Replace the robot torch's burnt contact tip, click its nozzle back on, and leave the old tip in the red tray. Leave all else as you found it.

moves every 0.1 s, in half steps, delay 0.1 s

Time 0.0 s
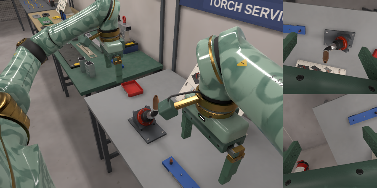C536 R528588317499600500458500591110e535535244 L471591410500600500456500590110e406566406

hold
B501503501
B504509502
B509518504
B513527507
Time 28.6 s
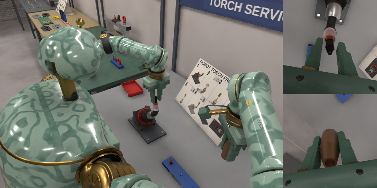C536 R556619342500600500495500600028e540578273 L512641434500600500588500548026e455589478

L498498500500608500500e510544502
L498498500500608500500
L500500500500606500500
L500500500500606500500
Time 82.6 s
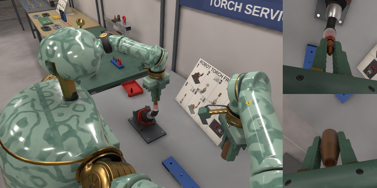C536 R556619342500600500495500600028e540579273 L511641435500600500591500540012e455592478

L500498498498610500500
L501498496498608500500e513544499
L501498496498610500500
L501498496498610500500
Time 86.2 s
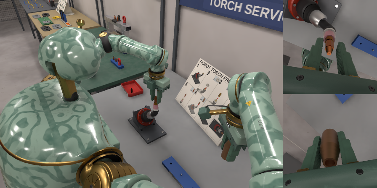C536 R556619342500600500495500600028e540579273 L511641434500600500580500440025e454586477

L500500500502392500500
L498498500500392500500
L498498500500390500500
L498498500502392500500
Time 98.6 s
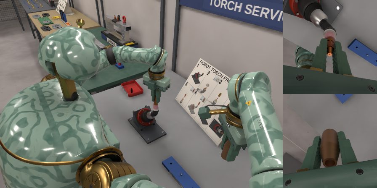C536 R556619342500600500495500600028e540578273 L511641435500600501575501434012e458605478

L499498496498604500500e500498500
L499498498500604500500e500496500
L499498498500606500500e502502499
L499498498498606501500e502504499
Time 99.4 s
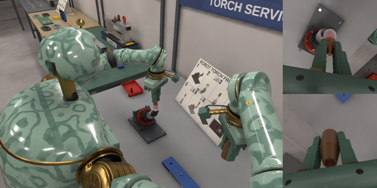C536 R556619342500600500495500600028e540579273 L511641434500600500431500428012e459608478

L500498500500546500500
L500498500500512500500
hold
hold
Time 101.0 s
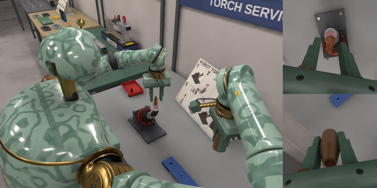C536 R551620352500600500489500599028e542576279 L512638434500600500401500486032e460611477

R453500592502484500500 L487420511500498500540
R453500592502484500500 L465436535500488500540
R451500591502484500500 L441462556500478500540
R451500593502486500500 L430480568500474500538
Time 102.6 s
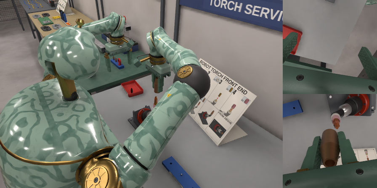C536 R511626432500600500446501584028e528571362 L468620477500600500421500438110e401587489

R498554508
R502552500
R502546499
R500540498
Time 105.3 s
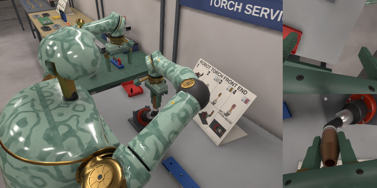C536 R510648433500600500446500584028e532583364 L468619476500600500421500438110e401587489

R500510498
R500510498
R500506500
hold
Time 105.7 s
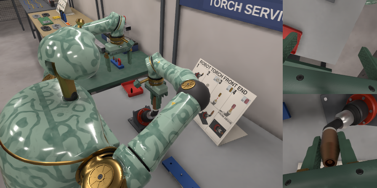C536 R510649433500600500446500584028e533584365 L468619476500600500421500438110e401587489

hold
hold
R500500500
R500498500
hold
R500496500
hold
hold
R500498500500500500531
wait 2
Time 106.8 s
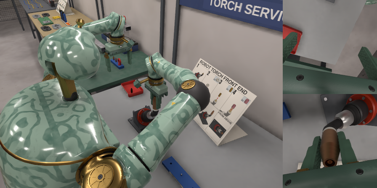C536 R510649433500600500446500584030e533584365 L468619476500600500421500438110e401587489

R499498498
R499488498
R499470498
R498444500
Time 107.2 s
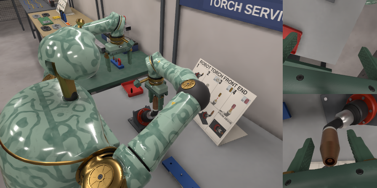C536 R510648433500600500446500584059e533583364 L468619476500600500421500438110e401587489

R498418500
R494412484498498500540
R487416460500500500540
R482432436500500500533
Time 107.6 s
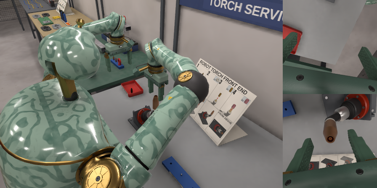C536 R509630431500600500446500584093e530571360 L468619476500600500421500438110e401587489

R477454414
R475468406
R475472408
R478476421
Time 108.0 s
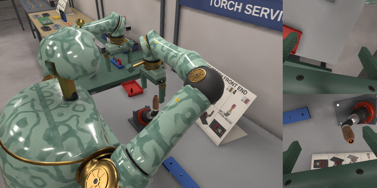C536 R506621415501600501446500584110e535566348 L468619476500600500421500438110e401587489

R485484441 L500498498500498500500
R492490465
R495496486 L500500500500500500500
hold
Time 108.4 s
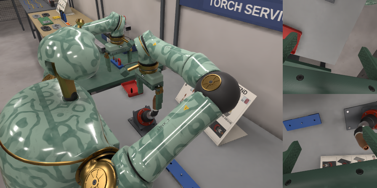C536 R502617402501600501446500584110e538563339 L468619476500600500422500437110e401587489

hold
hold
hold
hold
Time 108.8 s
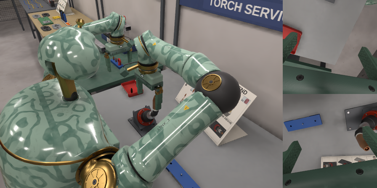C536 R502617402500600500446500584110e538563339 L468619476500600500422500438110e401587489

hold
hold
hold
hold
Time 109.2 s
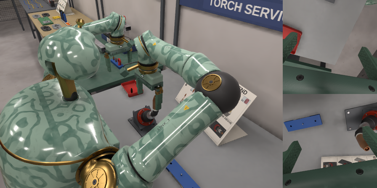C536 R502617402500600500446500584110e538563339 L468619476500600500422500438110e401587489

hold
hold
hold
hold
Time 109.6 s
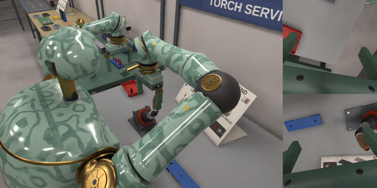C536 R502617402500600500446500584110e538563339 L468619476500600500422500438110e401587489

done
